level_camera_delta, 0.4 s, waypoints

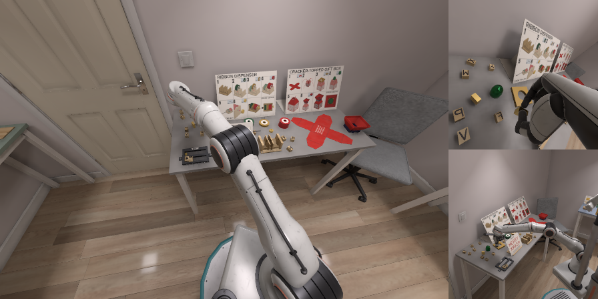R -115 604 701, 0 100 1, 71 -1 70, 0, tips 24 50 155, 26 79 157, 9 64 89, -15 61 80, -31 59 72. Base. Camera 721, 0 77 64, 100 0 0

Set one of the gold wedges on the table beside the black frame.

R372548453499493500501t501508496i501493496m500500500r500500500l501500500
